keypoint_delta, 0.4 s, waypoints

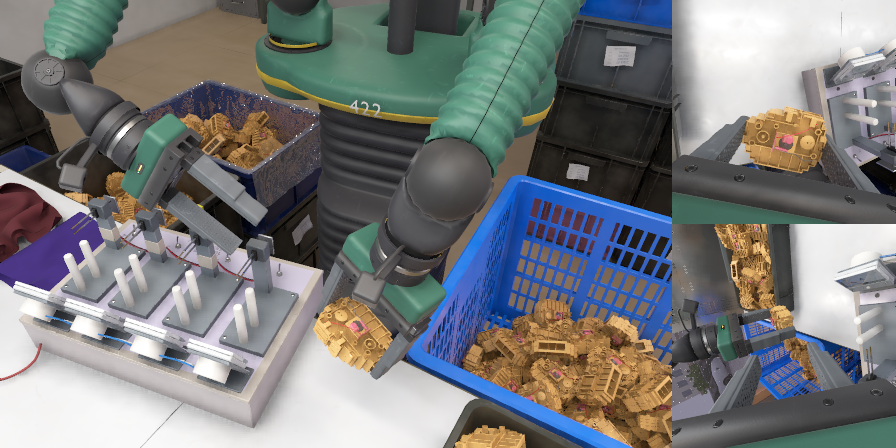R -116 397 481, 76 58 -29, -54 81 21, 62. L 19 505 406, -30 95 11, -64 -28 72, 90. Camera 685, 0 63 78, 100 1 0

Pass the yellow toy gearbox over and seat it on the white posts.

R517504489500500502500499502 L499488503511493519454492493
